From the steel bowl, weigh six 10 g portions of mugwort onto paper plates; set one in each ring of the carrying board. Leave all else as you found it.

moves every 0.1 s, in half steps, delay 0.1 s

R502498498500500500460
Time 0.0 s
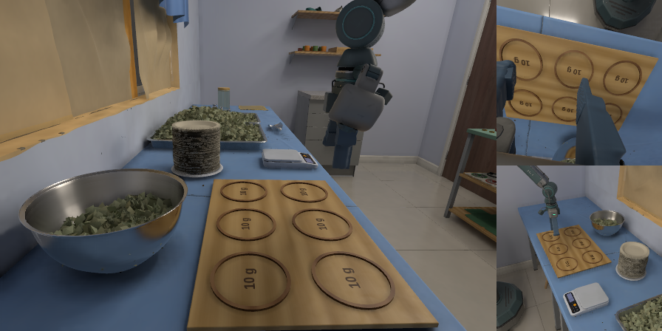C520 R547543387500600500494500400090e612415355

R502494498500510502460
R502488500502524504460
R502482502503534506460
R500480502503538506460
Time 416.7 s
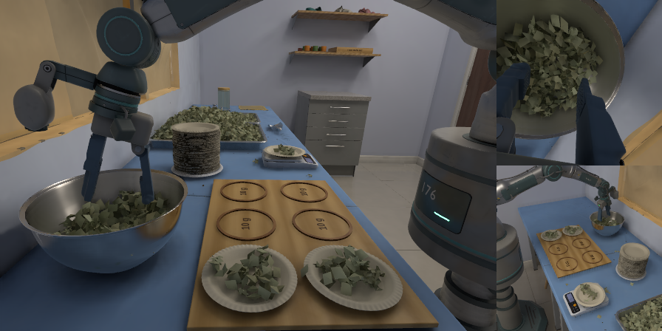C520 R434551357469594488412467467075e543456379

R479574482499482502500
R491572491
R500566500
R504562500499500502484
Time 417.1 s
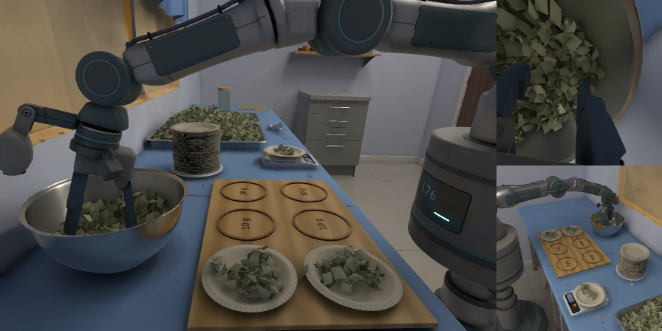C520 R429565352471594484417467455075e539479378

R509540505
R516518508499500502469
R518500509
R520500509499500502481
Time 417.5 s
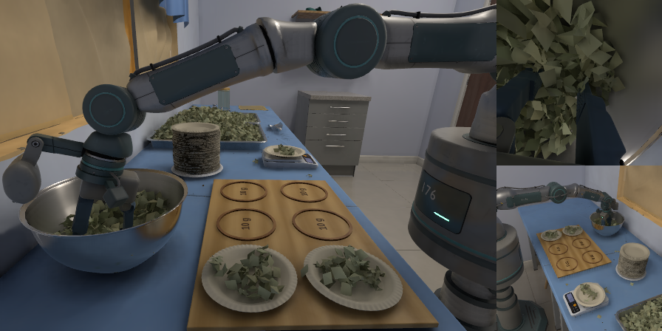C520 R429575353470594484417466455046e538484378

R520506509500500500500
R520508509500500500482
R519512508
R516512508
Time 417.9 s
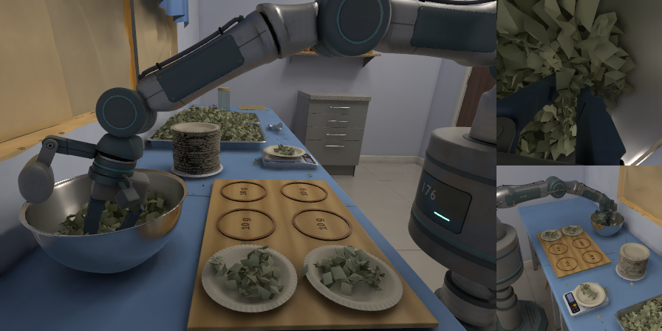C520 R433576354470594484417466455014e539477379

R512508507
R507496504
R504472500497500505500
R501446498493500512500
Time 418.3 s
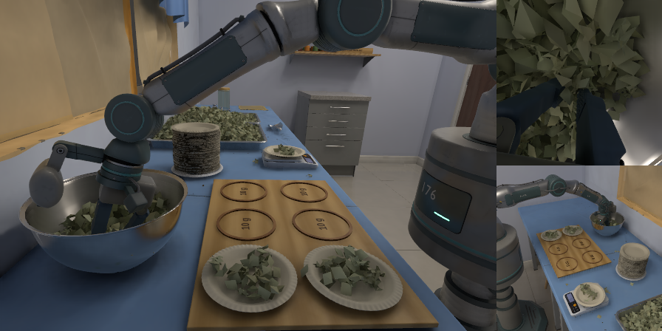C520 R435578356470594483417465455012e539474380

R498428499491500518500
R500426500492502519500
R499436506496510520500
R498444512500520521500
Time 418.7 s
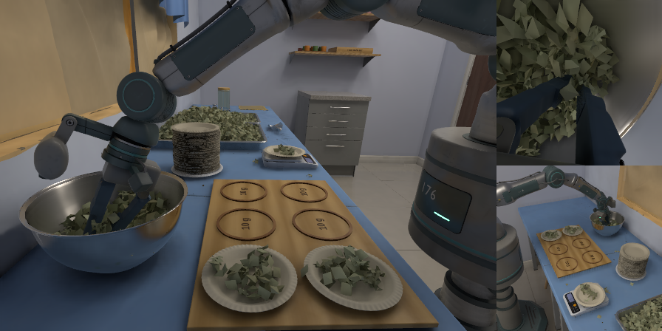C520 R434566355460589479421455458012e541460381

R496452516503524521500
R496450514500524524500
R499450514497522525500
R498448516495520526500
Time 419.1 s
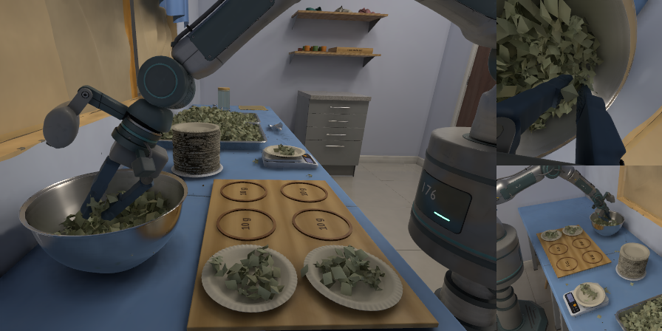C520 R433556358444582486424443469012e546447380

R497448516492518527500
R498450514488516528500
R498450516485514527500
R499452516484512527500
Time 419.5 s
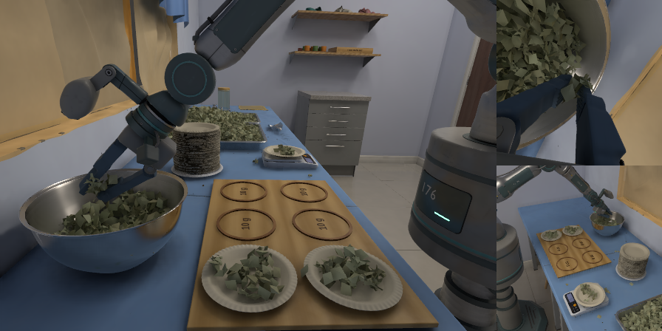C520 R432546360429569489433428482012e550439379

R498466510489506518500
hold
hold
hold
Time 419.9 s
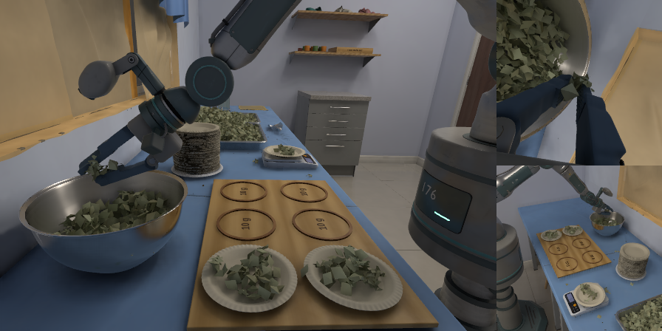C520 R432540362420559488442419491012e551435381

hold
hold
R504494515500502500500
R506490531500506500500
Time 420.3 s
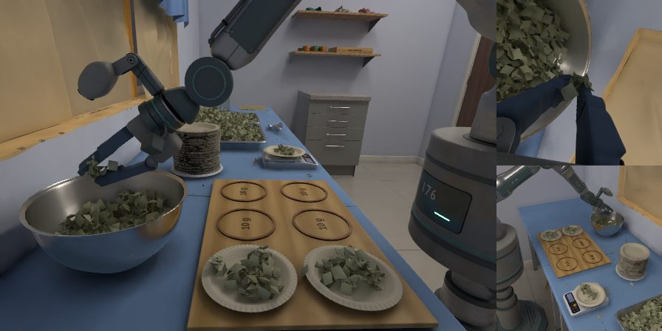C520 R432540362420559488442419491012e551435381

R508484556500508500500
R511480572500510500500
R515474596500512500500
R520470608500514500500
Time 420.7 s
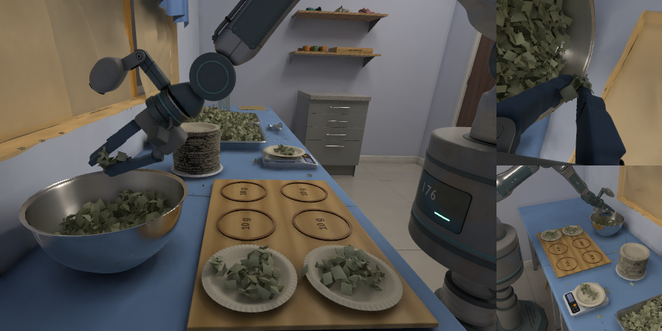C520 R433538371420559492441419494012e552433385

R525470616500516500500
R528470616500518500500
R531470615500518500500
R533472614500518500500
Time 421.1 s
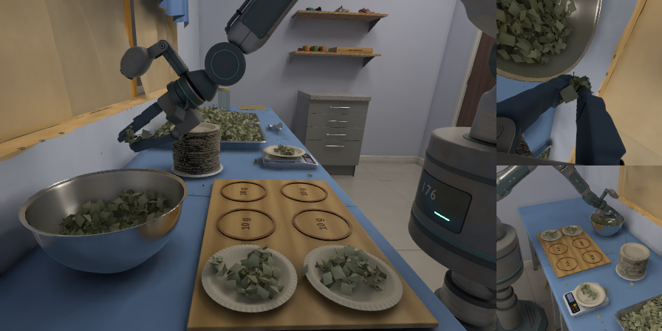C520 R437533393419559500441419500012e556426394

R538476613502516500500
R542482613502518500500
R547488612500518500500
R550492611500518500500
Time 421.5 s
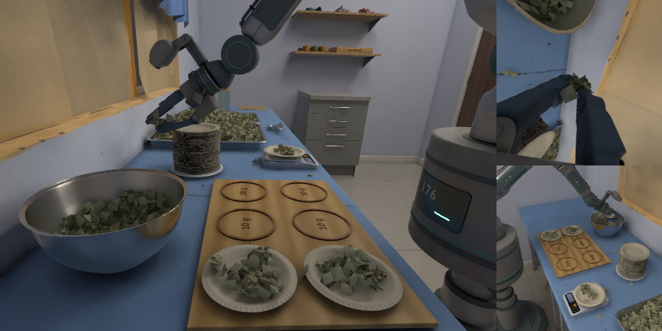C520 R444528416420559509442419507012e561421403

R553496609502518500500
R556498608502518500500
R559498604500518500500
R563496604500520500500
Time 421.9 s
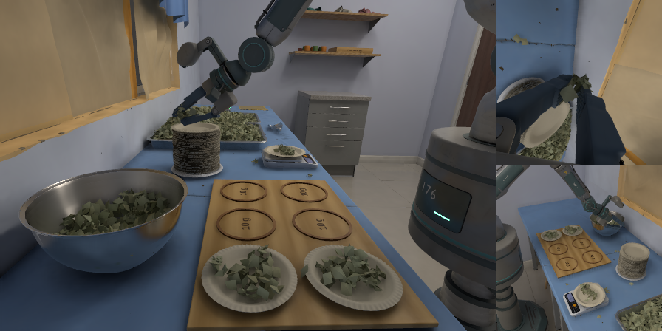C520 R454528438421559519443419514012e565417412

R567496600500520500500
R571496597502520499500
R574496595502518499500
R576498595502518499500
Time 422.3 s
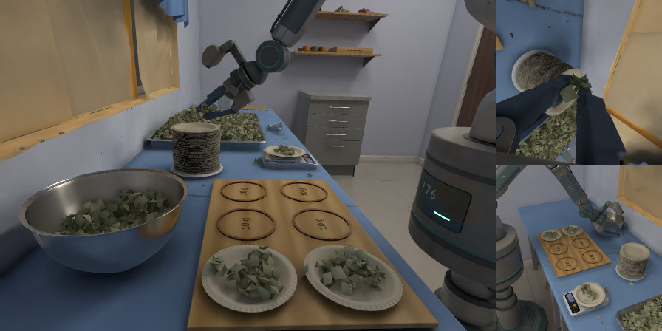C520 R467528459424559528445419521012e571415420

R580498592500520500500
R582498588500520500500
R586500582502520499500
R590506581502520499500
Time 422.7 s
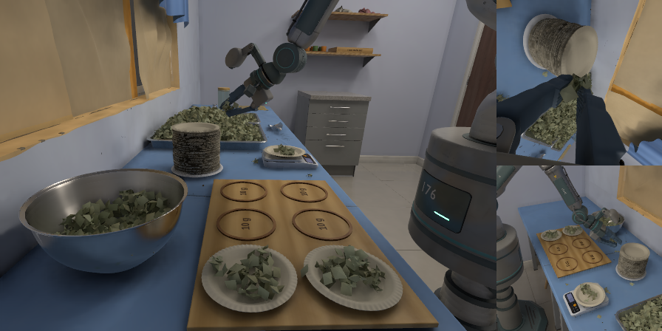C520 R482528478428559538449419528012e577412428

R591516576500520500500
R591526573500520500500
R591538566502520499500
R590546563502518499500
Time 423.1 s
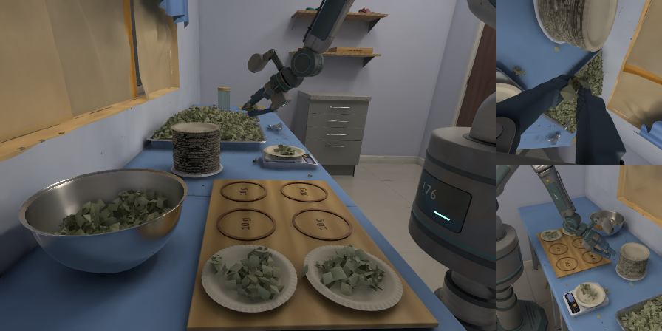C520 R499531494434559547453419535012e582412435

R591552558502518499500
R593554556500518500500
R593556549500520500500
R589556546500518500500
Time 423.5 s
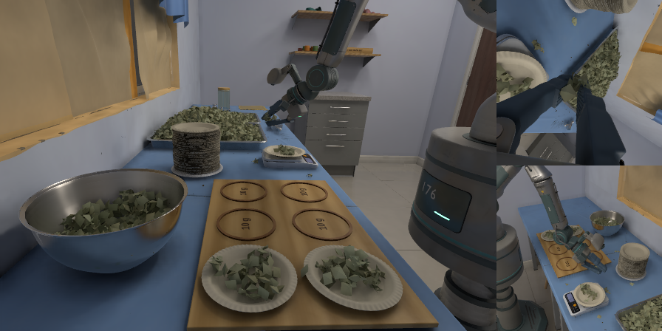C520 R517541506440559555457419540012e584417445

R573562534501514499500
R554562524498510496500
R533548506488506489500
R518526495478504480504
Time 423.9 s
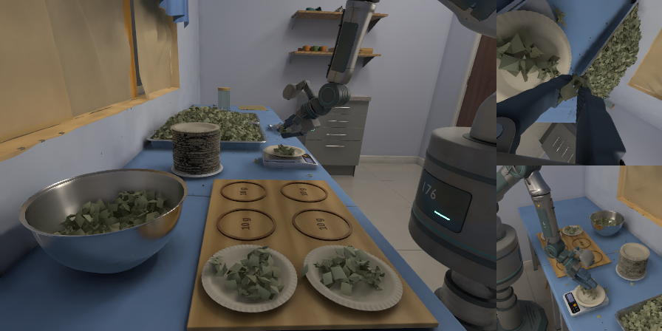C520 R532554514446559560460420544012e585425455

R512508489471502475500
R509504489470500474520
R503498497470500474500
R496494505468500473521
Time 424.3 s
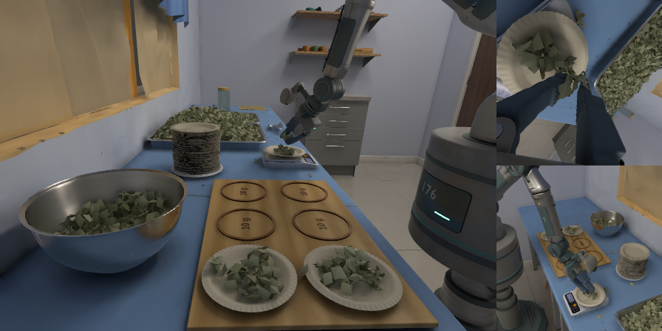C520 R535559513457576549450435558029e587422454

R487492512468500473500
R484494518471500475512
R488496514482500484500
R498496506492500493500
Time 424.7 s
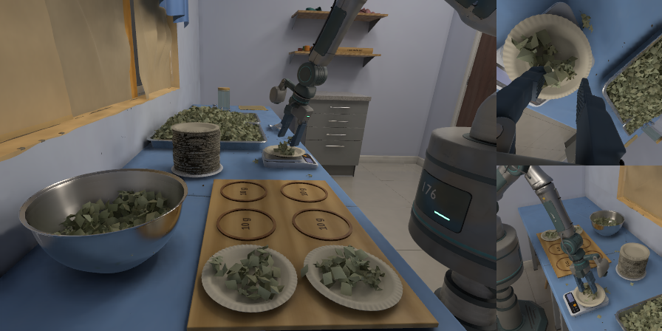C520 R532558515473591531440459569059e587422454

R504496498
hold
hold
hold
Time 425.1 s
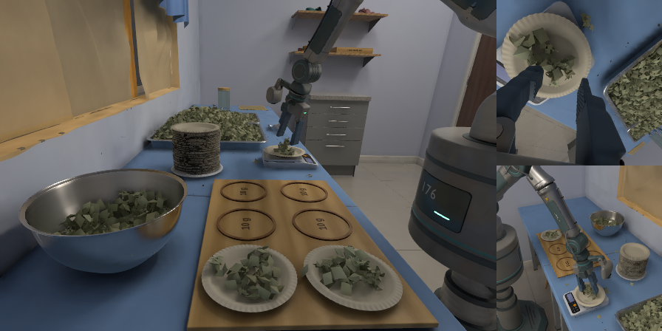C520 R532558516476593528439463570058e587423455

hold
hold
R501496496
hold
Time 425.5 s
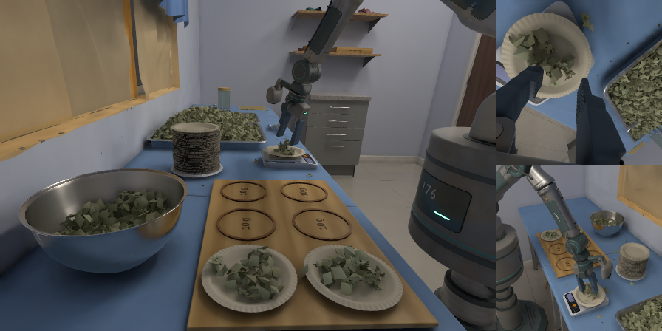C520 R532558516475593528439463570058e587423455

R501496496
hold
hold
hold
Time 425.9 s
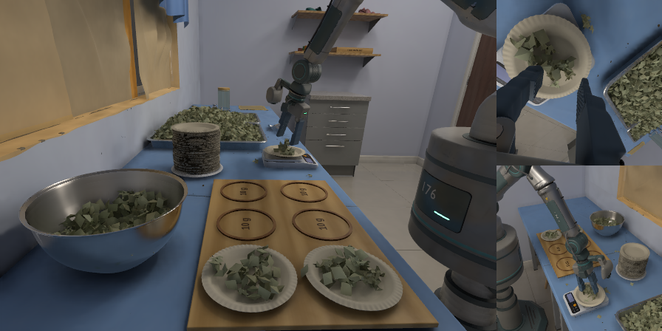C520 R532558516475593528439463570058e587423454

R502494494500500500503
R511482472500498500500
R523468446498496499508
R534472421497494497500
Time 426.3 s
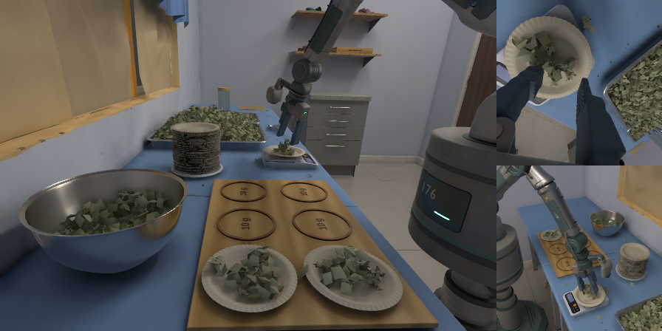C520 R532557514475593528439463570058e587421453

R538486408497492497506
R542500403497492497500
R542500411497494497500
R528498441
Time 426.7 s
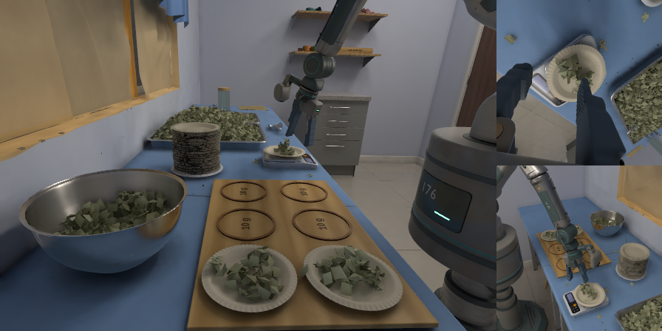C520 R539554497475593526435464567073e590413445

R512496476
R501498496
hold
hold
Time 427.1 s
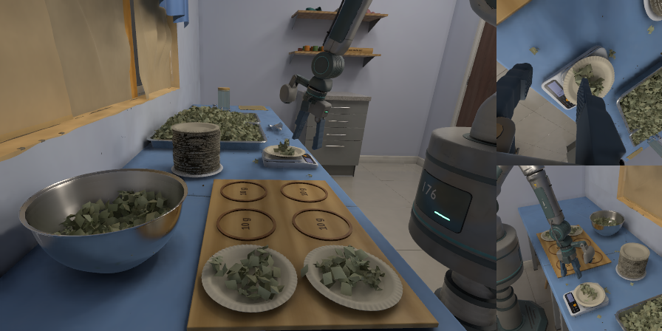C520 R543554490476594524434466567073e591410443

R460492481500490500500
R416488463500482500500
R389486450500478500500
R391486445500478500500
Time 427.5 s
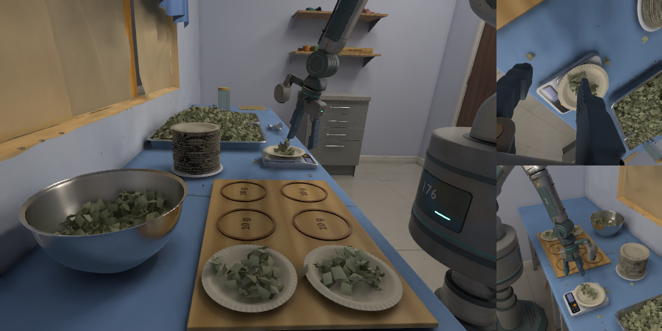C520 R535553487475594523430466563073e588411440

R396484439500478500500
R398486435498478501500
R401486431500478503500
R403486427499478503500
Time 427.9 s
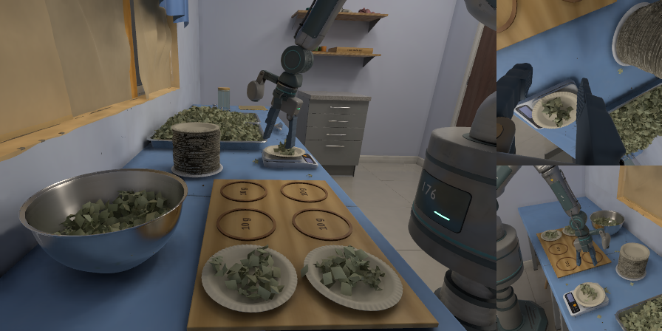C520 R514551476472594519421467552073e579413433

R407486421501478502500
R411486419498480501500
R414486416498480501500
R417486413499480503500
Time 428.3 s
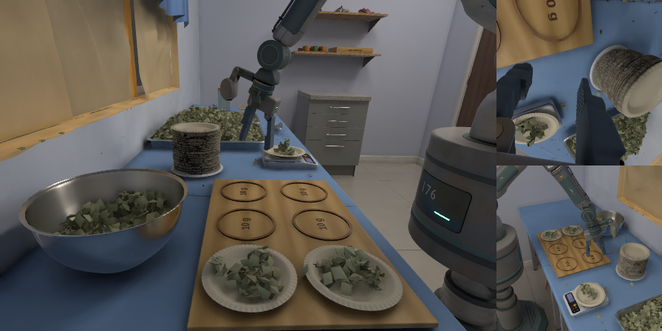C520 R495549461470594515414467540073e571416425

R421488408501480502500
R425486407499480503500
R428486405499480503500
R431486402499482503500
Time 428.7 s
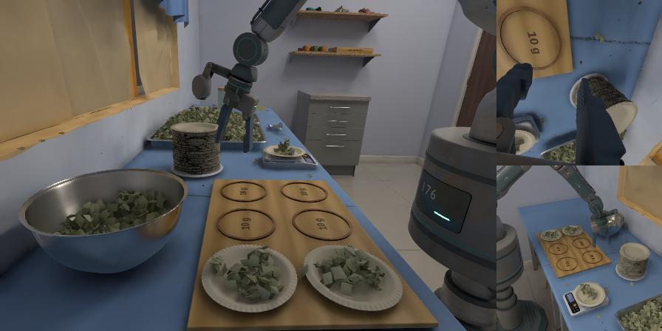C520 R478547443468594510410466528073e565420417

R437486399500482500500
R440486397500482500500
R442488394498480502500
R446488392498482502500
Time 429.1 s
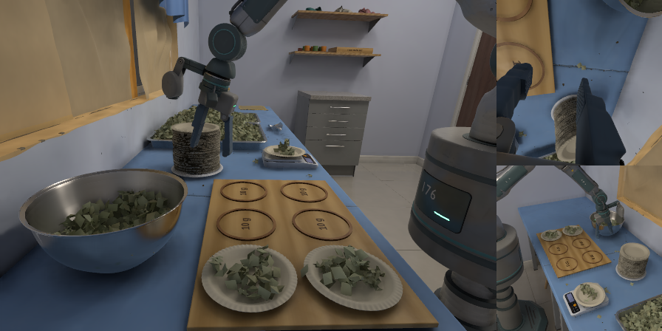C520 R465545423467594506407467516073e559424407

R451488390498482502500
R453488389500482502503
R458488387500482500500
R462488388500482500500
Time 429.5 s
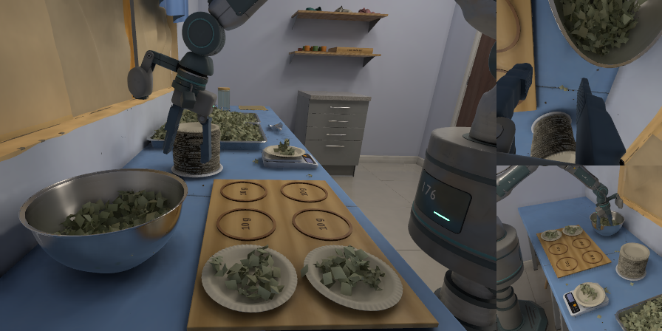C520 R454543401466594502406466504073e555428397

R465488387498482502500
R469488386498482502500
R473488383498482502500
R478490390500484502500
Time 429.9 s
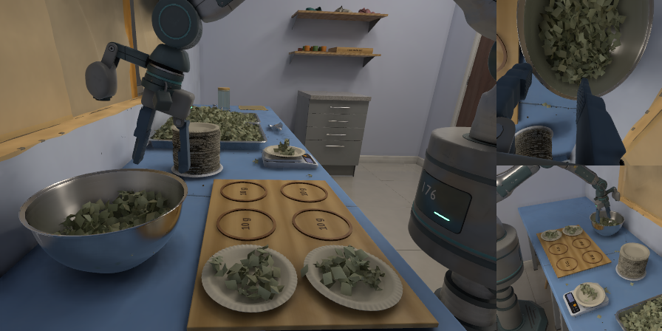C520 R447541378466594498406466493076e552433387

R487492428500490500500
R498494471
hold
R503498505498500502500
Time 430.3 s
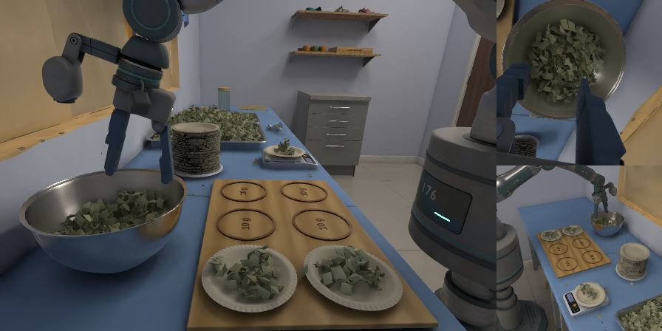C520 R444540363467594496407467486076e550437380

hold
hold
R498508498500486498500
R495520495501472494500
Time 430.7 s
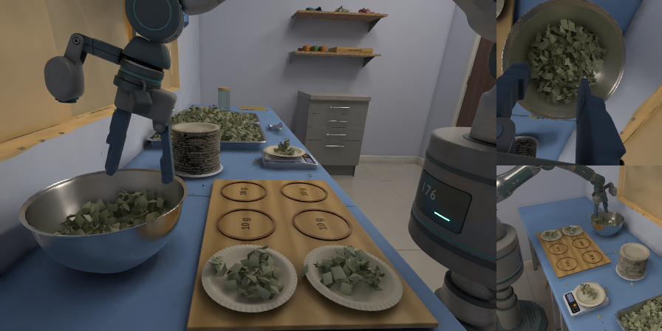C520 R444540363466594495407466486076e550437380

R492530497501464492500
R493528496501464494500
R495528496502464494500
R495528496502464494500
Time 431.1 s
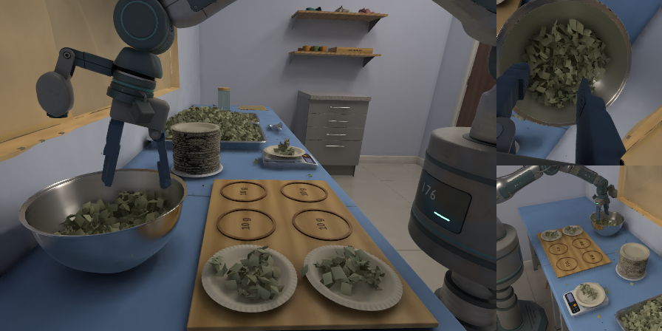C520 R442545362472596490411470466076e547445381

R494530495502464495500
R493530496503464495500
R495536497503464495500
R494542498503466495500
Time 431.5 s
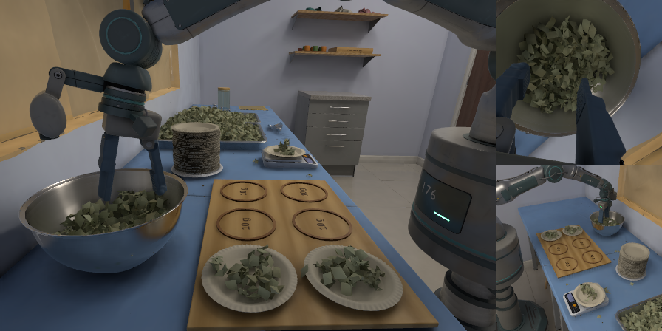C520 R440552361480597486421475444076e542455382

R495556496503472497500
R497566497503478497500
R501572499501488499500
R503568500500494500484
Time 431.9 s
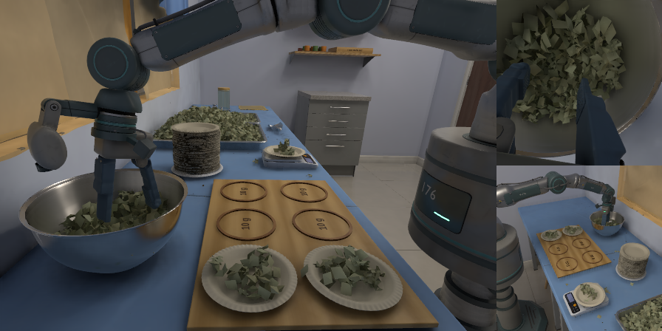C520 R439563361486598485434479428076e539472382

R506552500
R505536503499500501468
R505522503
R507514505500502500484
